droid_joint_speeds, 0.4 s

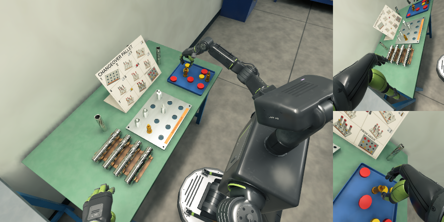R joints 41 56 -18 68 58 -66 -4, 561 -540 121, 0 -1 -100, 99 -10 0, 40, tips 15 19 125, 24 74 125, 6 75 125, -10 40 66, -22 39 59. L joints 101 91 -72 107 115 -83 -23, 371 385 338, 0 -1 -100, -71 71 -1, 96, tips 15 12 123, 21 -106 124, 4 -106 125, -13 -107 122, -28 -104 102. Torso joints 447. Base. Camera 194 352 977, 28 -48 -83, -86 -50 0

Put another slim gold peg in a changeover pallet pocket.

[0.00, -0.01, 0.00, -0.05, 0.01, 0.03, -0.04, 0.58, 0.000, 0.000, 0.000, 0.000, 0.000, 0.000, 0.000, 0.000, 0.000, 0.000, 0.000, 0.000, 0.000, 0.000, 0.000, 0.00, 0.00, 0.00, 0.00, 0.00, 0.00, 0.00, 0.00, 0.000, 0.000, 0.000, 0.000, 0.000, 0.000, 0.000, 0.000, 0.000, 0.000, 0.000, 0.000, 0.000, 0.000, 0.000, 0.000, 0.000, 0.000, 0.000]
